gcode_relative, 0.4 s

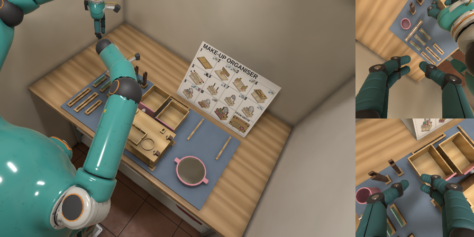R 614 27 151, 43 -34 -84, -53 -84 7, 22, tips 0 -20 146, 12 19 146, -12 19 147. L 580 201 325, 0 1 -100, -78 -63 0, 16, tips 0 17 145, 12 -16 146, -12 -16 146. Base. Camera 21 -417 1020, 52 17 -84, 55 -81 17

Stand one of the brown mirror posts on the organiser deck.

T1 G91 G1 X59.6 Y11.3 Z-4.5 A-3.8 B-11.4 C26.5 S22.0
T2 G91 G1 X0.0 Y0.0 Z0.0 A0.0 B0.0 C0.0 S16.3
